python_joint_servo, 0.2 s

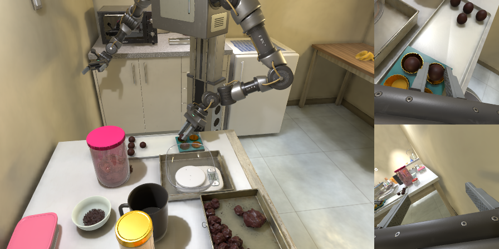R joints -33 52 -3 68 -1 65 -128, 317 -545 155, 82 57 -7, 54 -81 -23, 110. L joints -10 43 -55 113 20 -38 -150, 336 224 46, 63 -24 -74, -36 -93 0, 31. Torso joints 890. Base. Camera 1024 855 711, -63 -55 -54, -66 75 1
right.servo_j([-0.577, 0.911, -0.045, 1.194, -0.016, 1.133, -2.234])
right.gripper.move(0.110)
left.servo_j([-0.179, 0.748, -0.964, 1.965, 0.357, -0.670, -2.619])
left.gripper.move(0.031)
torso.move(0.890)
base.move(0.000, 0.000, 0.000)

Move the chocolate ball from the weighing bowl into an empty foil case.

left.servo_j([-0.179, 0.746, -0.965, 1.959, 0.358, -0.667, -2.619])
left.gripper.move(0.043)
